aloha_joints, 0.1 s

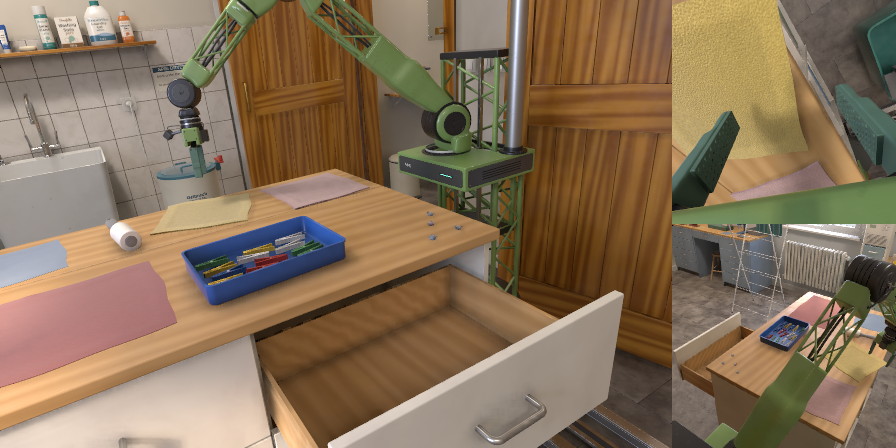R joints 16 42 93 10 46 -4, 888 -209 956, 4 12 -99, -32 -94 -12, 97. Torso joints 618. Base. Camera 1147 1221 1284, -42 -83 -37, -87 48 -10
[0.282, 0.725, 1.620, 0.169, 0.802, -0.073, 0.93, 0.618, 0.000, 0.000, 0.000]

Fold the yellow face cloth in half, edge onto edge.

[0.279, 0.745, 1.642, 0.177, 0.759, -0.072, 0.55, 0.618, 0.000, 0.000, 0.000]
